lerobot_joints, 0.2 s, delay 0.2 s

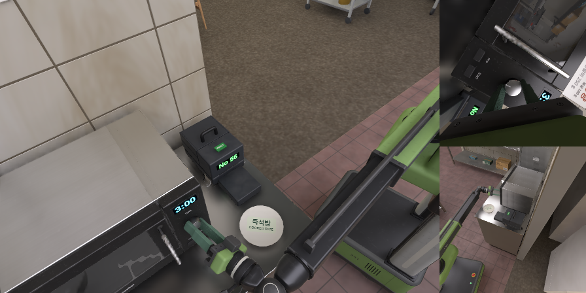R joints -85 377 -90 -86 134, 389 890 1056, 100 -2 0, 1 71 70, 42. Torso joints 557. Camera 60 1042 1749, 51 -44 -74, -72 -68 -10
{"j1.pos": -84.7, "j2.pos": 377.4, "j3.pos": -89.9, "j4.pos": -85.6, "j5.pos": 134.4, "grip.pos": 38, "t1.pos": 557.4}

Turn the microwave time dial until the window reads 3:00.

{"j1.pos": -84.8, "j2.pos": 375.6, "j3.pos": -90.0, "j4.pos": -85.4, "j5.pos": 143.9, "grip.pos": 28, "t1.pos": 557.6}
